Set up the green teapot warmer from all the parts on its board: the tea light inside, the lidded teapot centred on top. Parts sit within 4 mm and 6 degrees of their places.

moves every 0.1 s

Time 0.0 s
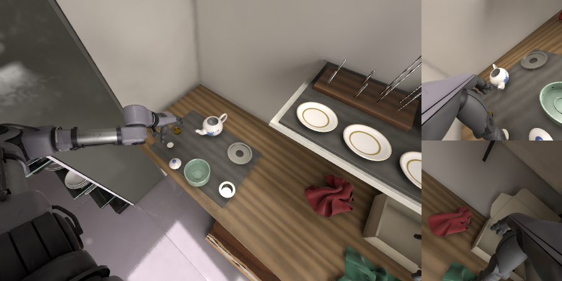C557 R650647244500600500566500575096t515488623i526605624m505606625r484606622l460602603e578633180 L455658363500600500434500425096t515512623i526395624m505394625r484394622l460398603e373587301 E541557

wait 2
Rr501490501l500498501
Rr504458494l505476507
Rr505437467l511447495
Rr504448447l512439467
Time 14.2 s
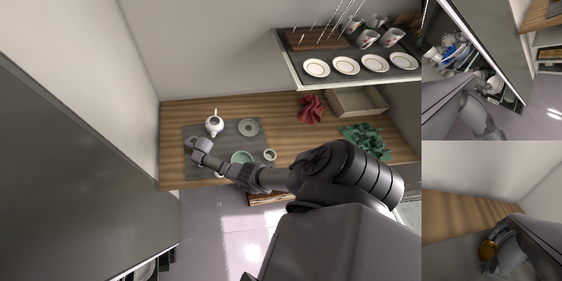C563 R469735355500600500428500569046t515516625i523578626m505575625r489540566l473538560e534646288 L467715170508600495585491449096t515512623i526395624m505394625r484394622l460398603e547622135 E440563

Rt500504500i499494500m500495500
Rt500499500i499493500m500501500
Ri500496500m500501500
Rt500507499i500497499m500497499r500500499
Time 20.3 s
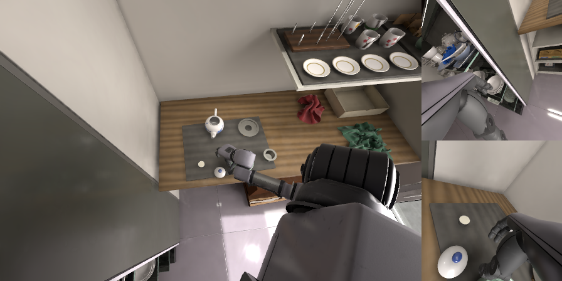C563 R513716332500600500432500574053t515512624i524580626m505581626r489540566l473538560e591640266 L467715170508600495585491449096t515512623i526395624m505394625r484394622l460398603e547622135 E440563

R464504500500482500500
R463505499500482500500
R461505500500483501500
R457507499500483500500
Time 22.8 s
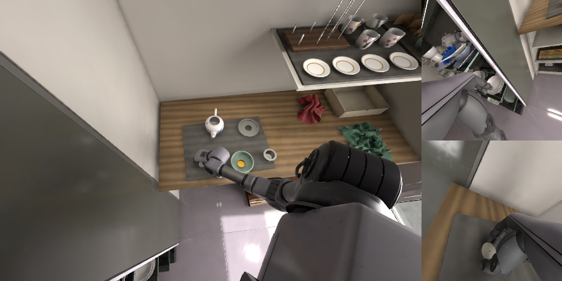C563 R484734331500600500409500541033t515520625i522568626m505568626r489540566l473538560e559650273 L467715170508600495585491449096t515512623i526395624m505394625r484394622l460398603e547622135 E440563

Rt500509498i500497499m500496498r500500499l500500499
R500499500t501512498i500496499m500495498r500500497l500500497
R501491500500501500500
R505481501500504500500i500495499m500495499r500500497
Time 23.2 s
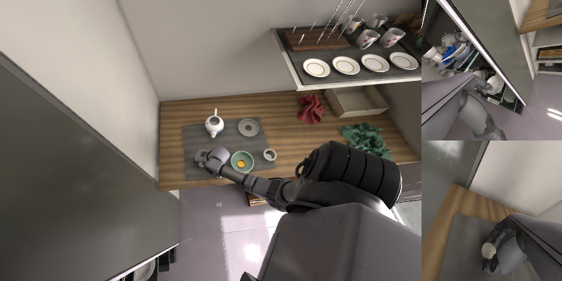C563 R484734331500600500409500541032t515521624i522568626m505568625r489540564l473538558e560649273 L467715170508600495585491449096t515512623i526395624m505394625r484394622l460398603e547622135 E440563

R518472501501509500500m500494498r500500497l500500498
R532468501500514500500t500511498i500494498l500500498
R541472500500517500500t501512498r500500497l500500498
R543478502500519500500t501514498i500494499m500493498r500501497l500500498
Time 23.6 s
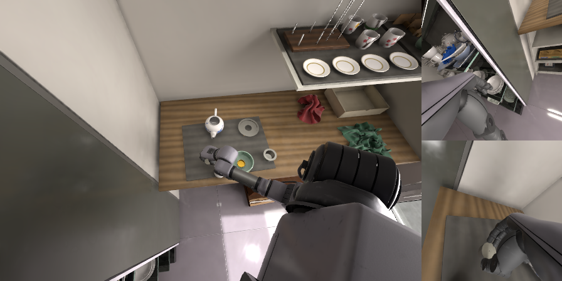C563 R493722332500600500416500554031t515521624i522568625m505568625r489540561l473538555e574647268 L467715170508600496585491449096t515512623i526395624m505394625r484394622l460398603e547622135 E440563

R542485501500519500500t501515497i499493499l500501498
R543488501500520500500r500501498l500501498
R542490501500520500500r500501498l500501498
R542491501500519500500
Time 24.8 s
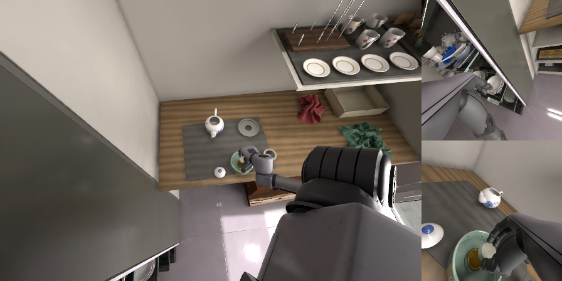C563 R543716332500600500472500596031t515522624i522568626m505568625r488543556l472540551e607629266 L467715170508600495585491449096t515512623i526395624m505394625r484394622l460398603e547622135 E440563

hold
hold
R499509499501500499500
R499518499
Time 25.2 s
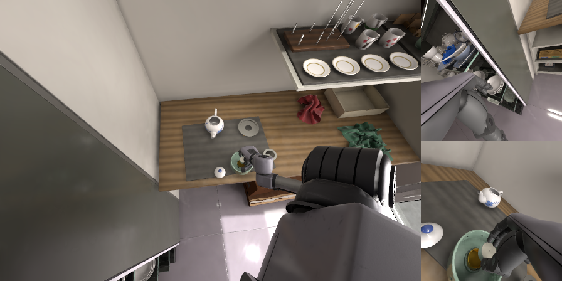C563 R543718333500600500472500596031t515522624i522568626m505568625r488543556l472540551e606630265 L468716170508600496585491449096t515512623i526395624m505394625r484394622l460398603e547622135 E440563

R498526499
R499528500
R500523500
R500515499t501511498i500494499m500495499
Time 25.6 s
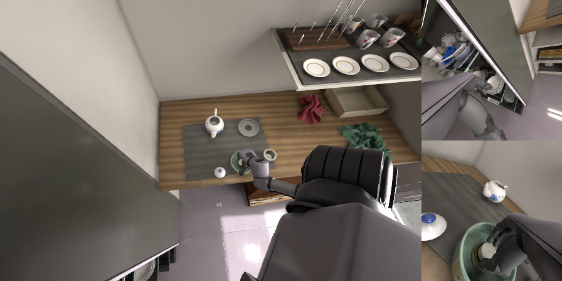C563 R543729332501600501472500596031t515522624i522568626m505568625r488543556l472540551e600635264 L467715170508600495585491449096t515512623i526395624m505394625r484394622l460398603e547622135 E440563

R500507500t500504500i500498500m500498500
Rt500499500i500501500m500501500
hold
Ri500501500
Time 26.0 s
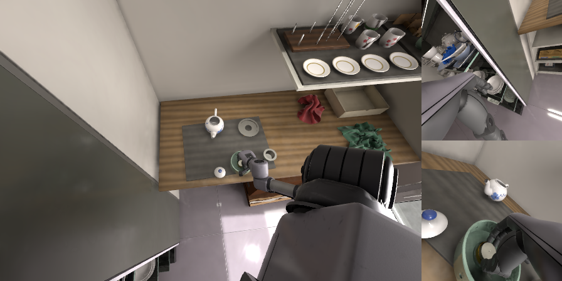C563 R543731332501600501472500596034t515520625i522569626m505569626r488543556l472540551e599636264 L467715170508600495585491449096t515512623i526395624m505394625r484394622l460398603e547622135 E440563

Rt500499500i500501500m500501500
Rt500497500i500504500m500504500r500499502l500499501
Rt500494500i501508500m500508500r500499505l500499504
Ri501508500m500508500r500497506l501498505
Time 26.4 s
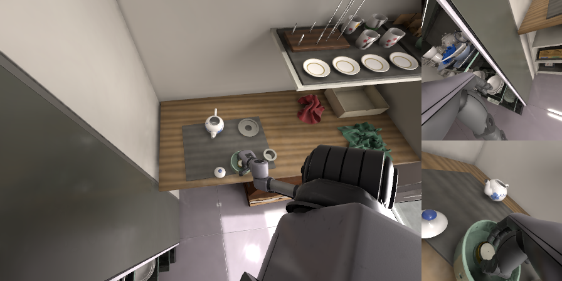C563 R543730332501600501472500596040t515518625i523573626m505573626r488542558l473539552e599636264 L467715170508600495585491449096t515512623i526395624m505394625r484394622l460398603e547622135 E440563

Rt500498500r500498506l500498505
Rr500499505l500499504
R500495500r500500504l500500503
R500486500
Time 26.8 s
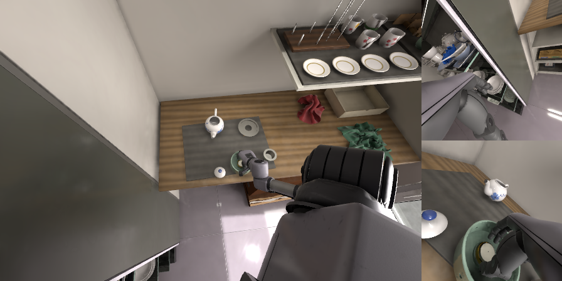C563 R543730332501600501472500596048t515515625i523578626m505578626r489540564l473537558e600635264 L467715170508600495585491449096t515512623i526395624m505394625r484394622l460398603e547622135 E440563

R502474505500502500500t500498500i500502500m500502500l500500501
R504464513500504500500t500494500i501506500m500506500l500500501
R508467526500506500500t500491500i501509500m500509500
R511479540500509500500t500489500i501510500m500511500
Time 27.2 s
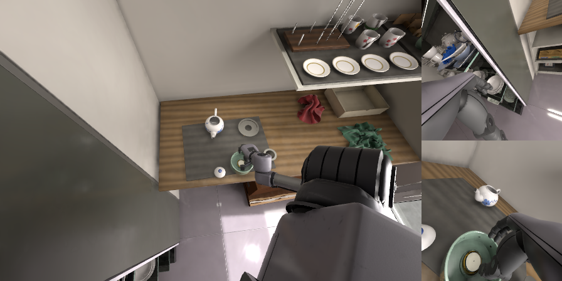C563 R544717338500600500477500597058t515511625i524584626m505583626r489540566l473538559e607630270 L467715170508600496585491449096t515512623i526395624m505394625r484394622l460398603e547622135 E440563

R513491549500512500500t500490500i501510500m500510500
R513498552500513500500
R514503552500514500500
R515505552500514500500
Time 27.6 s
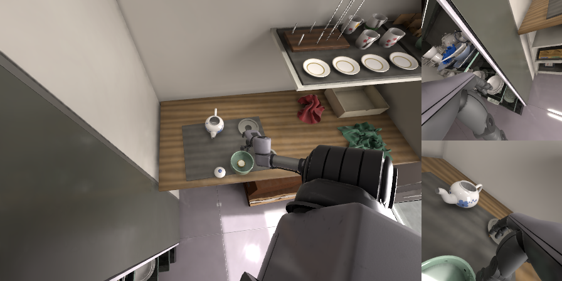C563 R550715359500600500496500600077t515501625i525593626m505593626r489540566l473538560e606627287 L467715170508600496585491449096t515512623i526395624m505394625r484394622l460398603e547622135 E440563

R515507551500514499500
R515508552501514499500
R513509551501513500500
R513509549501511500500
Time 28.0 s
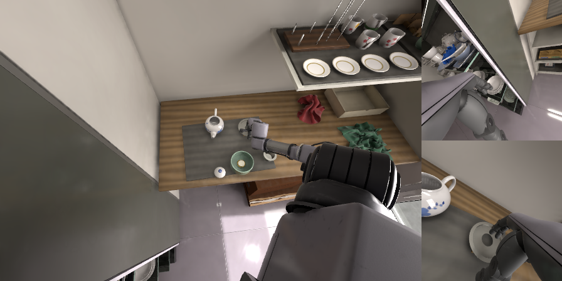C563 R557719381499600500516500599078t515500625i525593626m505593626r489540566l473538560e596630299 L467715170508600496585491449096t515512623i526395624m505394625r484394622l460398603e547622135 E440563

R511510541501508499500
R508510530500505499500
R505508516
R502504506501501500500
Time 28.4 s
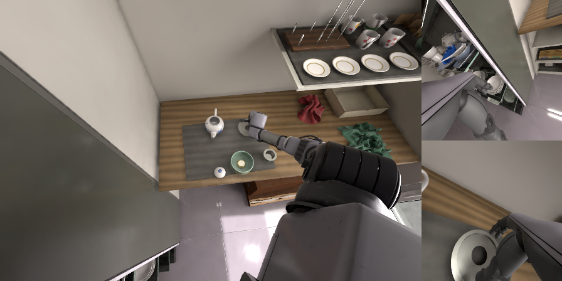C563 R560722394500600499524501597078t515500625i525593626m505593626r489540566l473538560e585633306 L467715170508600496585491449096t515512623i526395624m505394625r484394622l460398603e547622135 E440563

hold
hold
hold
R500508500
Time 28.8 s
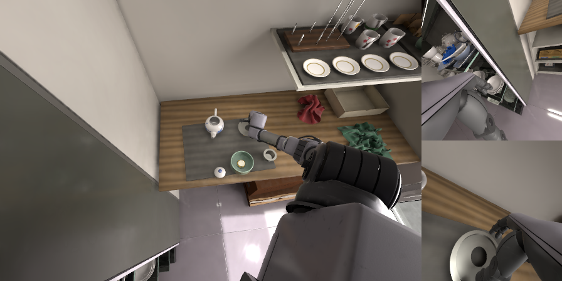C563 R561723395500600500525500597078t515500625i525593626m505593626r489540566l473538560e585633306 L467716170508600495585491449096t515512623i526395624m505394625r484394622l460398603e547622135 E440563

R500515501
R500522500
R500524501
R500521500
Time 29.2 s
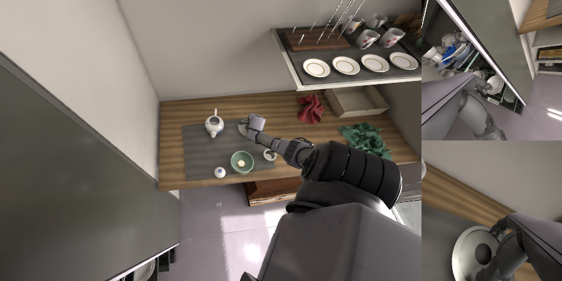C563 R561731395500600500524500597078t515500625i525593626m505593626r489540566l473538560e575637306 L467715170508600495585491449096t515512623i526395624m505394625r484394622l460398603e547622135 E440563

R499513500t500497500i500503500m500503500
R501506499t500493500i501506500m500507500
Rt500490499i501506500m500512500
R500503498t500488498i501512498m500517500
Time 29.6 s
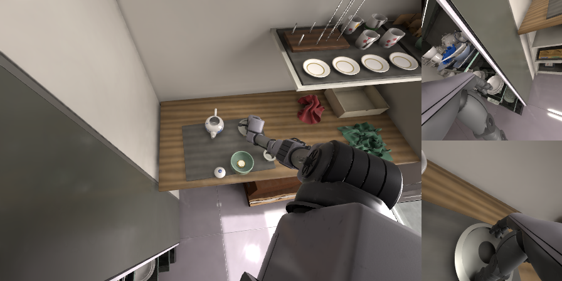C563 R561734395500600501524499597081t515499626i525595627m505595625r489540566l473538560e571637307 L467716170508600496585491449096t515512623i526395624m505394625r484394622l460398603e547622135 E440563

Rt500485496i501513496m500518499
R500503499499500500500t501483495i502515495m500520498
Rt500479493i502515494m500520497
Rt500477493i502517494m500522497
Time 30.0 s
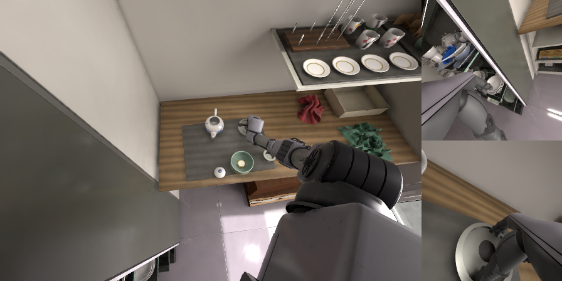C563 R561734395500600501524499597081t515502626i525598627m505598626r489540566l473538560e571637307 L467716170508600496585491449096t515512623i526395624m505394625r484394622l460398603e547622135 E440563

Rt500474492i502517493m500523496
Rt500471491i502518493m500525496
Rt501470489i502519492m500526495
Rt501468488i502520491m500527494
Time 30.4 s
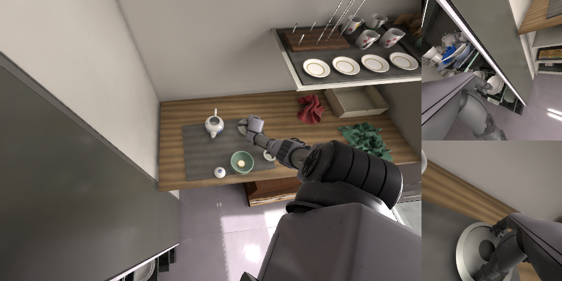C563 R561734395500600501524499597082t515503627i525600626m505599626r489540566l473538560e571637307 L467716170508600496585491449096t515512623i526395624m505394625r484394622l460398603e547622135 E440563

Rt501466487i502521491m500529493
Rt500463485m500529493
R501503498t500460483i502521490m500530492
Rt500457481i502521490m500531491
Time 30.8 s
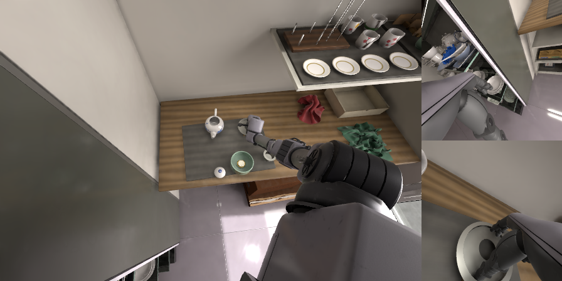C563 R560734395500600501524499597082t516504627i526602626m505600626r489540566l473538560e571638307 L467716170508600496585491449096t515512623i526395624m505394625r484394622l460398603e547622135 E440563

Rt500454479i502522489
Rm500532490
Ri503524488m500533490
Rt501454479m500534489
Ri503525487m500535489
Ri503526487m500535488
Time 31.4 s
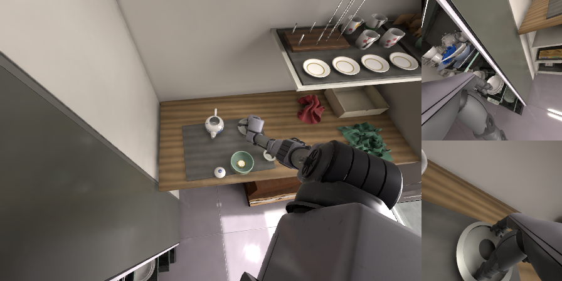C563 R561734395500600500524499597082t516504627i526602626m505600626r489540566l473538560e571637307 L467716170508600496585491449096t515512623i526395624m505394625r484394622l460398603e547622135 E440563

Ri503526486m500536487
Ri503527486m500537487
Rt502453478m500537486
Ri503526486m500537486
Ri503526486m500537486
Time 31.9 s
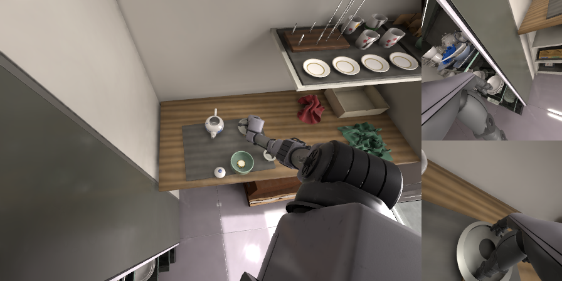C563 R561734395500600500524500597082t516505627i526603625m505601626r489540566l473538560e571637307 L467716170508600496585491449096t515512623i526395624m505394625r484394622l460398603e547622135 E440563

Ri503525486
Rt502452478
Rt502452479
hold
Rt503453480i503524487
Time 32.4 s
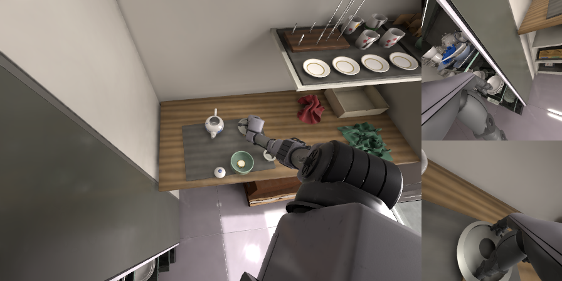C563 R561734395500600500524500597082t517506627i526604625m505602626r489540566l473538560e571637307 L467716170508600496585491449096t515512623i526395624m505394625r484394622l460398603e547622135 E440563

Ri503524487
hold
hold
hold
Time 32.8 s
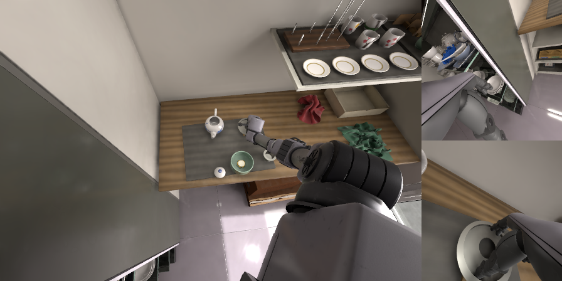C563 R561734395500600499524501597082t517507627i526604625m505603626r489540566l473538560e571637307 L467716170508600496585491449096t515512623i526395624m505394625r484394622l460398603e547622135 E440563

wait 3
Rt502452479
Rt502451479
hold
hold
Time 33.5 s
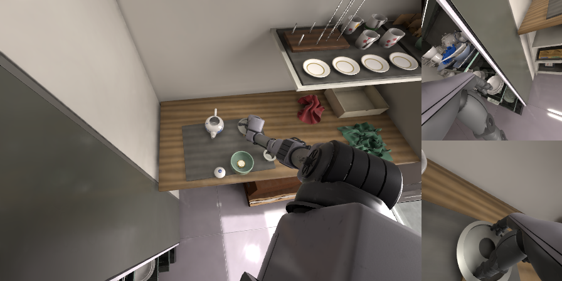C563 R561733395500600499524501597082t517507627i526604625m505603626r489540566l473538560e571637307 L467716170508600496585491449096t515512623i526395624m505394625r484394622l460398603e547622135 E440563

Rt502450478
hold
hold
hold
hold
hold
Ri503523487
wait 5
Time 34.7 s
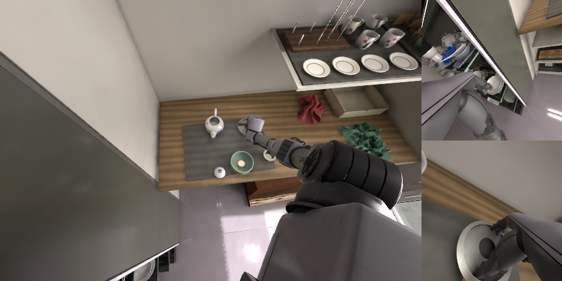C563 R561734395500600499524501597082t517506627i526604625m505602626r489540566l473538560e571637307 L467716170508600496585491449096t515512623i526395624m505394625r484394622l460398603e547622135 E440563

hold
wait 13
R501499498
R500493497
R499484493501501500500i502522488
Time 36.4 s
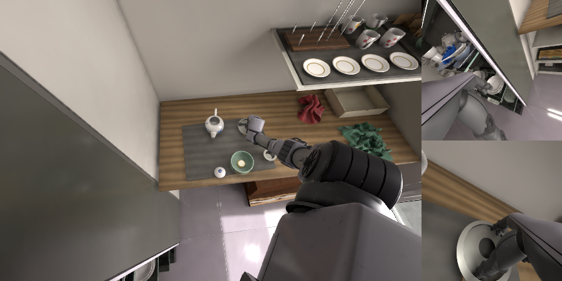C563 R561732394500600500524500597082t518507627i526605625m505603626r489540566l473538560e573637307 L467715170508600495585491449096t515512623i526395624m505394625r484394622l460398603e547622135 E440563

R497477488501503500500
R493475474500504500500
R489476461500506500500
R487481454499507500500
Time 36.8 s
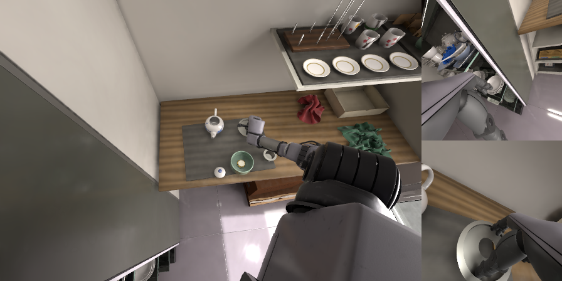C563 R558723385500600501530499595082t518507627i526605625m505603626r489540566l473538560e589634300 L467715170508600496585491449096t515512623i526395624m505394625r484394622l460398603e547622135 E440563

R486484450499508501500t501450478
R486488450499508501500
R486491449499508500500t500450478
R486493449499508500500t500450478
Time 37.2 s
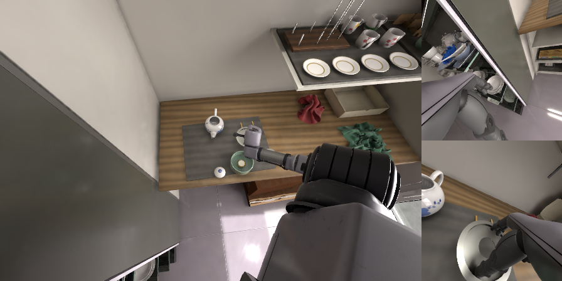C563 R552717364500600501541500591082t518507627i526605625m505603626r489540566l473538560e596635288 L467715170508600495585491449096t515512623i526395624m505394625r484394622l460398603e547622135 E440563

R485494448499509500500
R485497448499508500500
R485500449500507500500
R488505454500506500500
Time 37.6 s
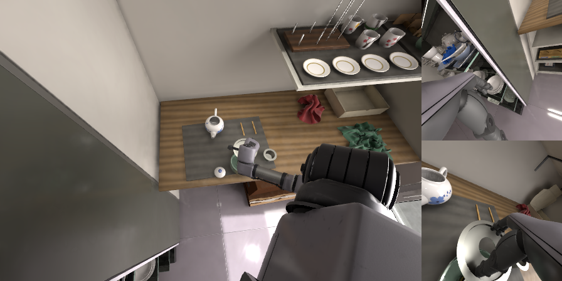C563 R547715345500600500550500586082t518507627i526605625m505603625r489540566l473538560e592640270 L467715170508600495585491449096t515512623i526395624m505394625r484394622l460398603e547622135 E440563

R489509461499505500500t499450478
R492512476499503500500
R496513488
R499509496
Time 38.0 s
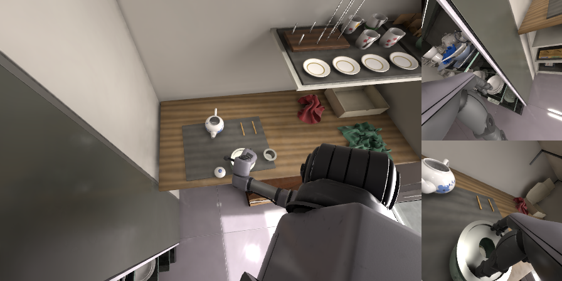C563 R542720331500600500556500583082t518507627i526605625m505603625r489540566l473538560e586642259 L467715170508600495585491449096t515512623i526395624m505394625r484394622l460398603e547622135 E440563

hold
R500500500
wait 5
Rt499450478
hold
hold
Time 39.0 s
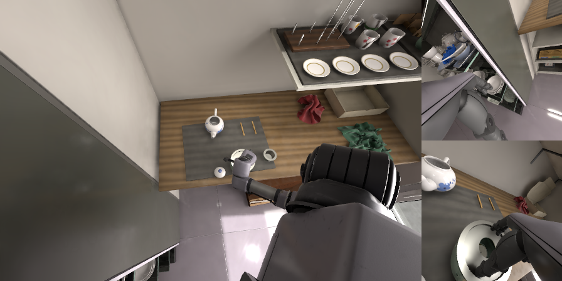C563 R542720330500600500556500583082t518507627i526605625m505603625r489540566l473538560e586642259 L467715170508600495585491449096t515512623i526395624m505394625r484394622l460398603e547622135 E440563

hold
hold
hold
hold
hold
hold
hold
Ri502521488
hold
hold
Rt500450478
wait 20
Ri502521489
hold
hold
hold
R500502500499501500500i502520489
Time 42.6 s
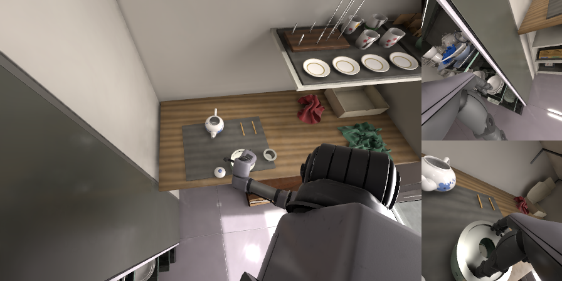C563 R542720330500600500556500583082t517507627i526605624m505603626r489540566l473538560e586642259 L467715170508600495585491449096t515512623i526395624m505394625r484394622l460398603e547622135 E440563

R500505500i502520489
R500507500499500500500i502519490
R501508500t499469491i501507497m500516496
R502506503t498485496i500496500m500500499
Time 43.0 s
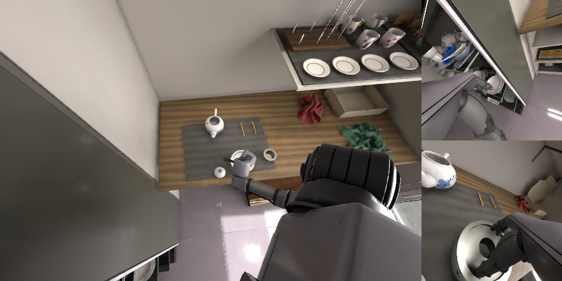C563 R543723330500600498556501583082t517507627i526605625m505603626r489540566l473538560e585643260 L467715170508600495585491449096t515512623i526395624m505394625r484394622l460398603e547622135 E440563

R503502506t498489497i499490501m500493500
R503500505t498493498i499491500m500496500
Rt499499499m500495500
Rt500512501i500501501m500493500r500500499l500500499
